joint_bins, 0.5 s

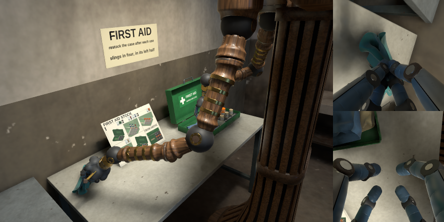R joints 71 44 -125 124 35 -94 -53, 398 -137 998, 0 0 -100, -49 87 0, 45, tips 0 -32 179, 32 0 179, 0 32 179, -32 0 179. L joints -93 -26 101 69 31 -27 -140, 710 617 902, 73 17 -66, 27 81 52, 0, tips 0 9 181, 9 0 183, 1 -10 184, -10 1 183. Torso joints 649. Base. Camera -231 1122 1678, 56 -73 -40, -81 -59 -5

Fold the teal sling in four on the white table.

128 128 128 128 128 128 128 58 128 128 128 128 128 128 128 128 128 128 128 128 149 129 122 162 134 92 125 0 128 128 128 128 128 128 128 128 128 128 128 128 128 128 128 128
